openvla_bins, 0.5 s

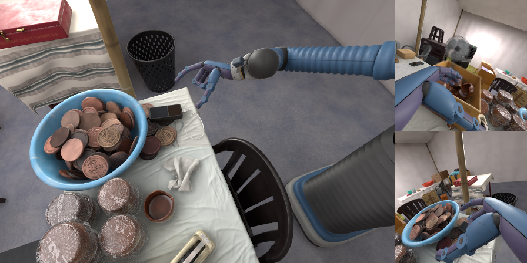R -24 -123 665, -70 67 23, -55 -72 43, 71, tips 22 -17 141, 23 111 142, 6 28 70, -8 21 68. L 169 348 307, -81 -15 57, 47 -75 47, 116, tips 15 27 139, 23 -111 142, 6 -111 142, -11 -111 137. Camera 785, -4 -49 -87

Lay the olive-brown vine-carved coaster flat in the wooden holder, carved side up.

98 175 193 141 166 143 159 128 128 128 128 128 128 128 129 128 127 134 124 128 128 128 128 128 128 255 128 128 128 128 128 128 128 128 128 128 128 128
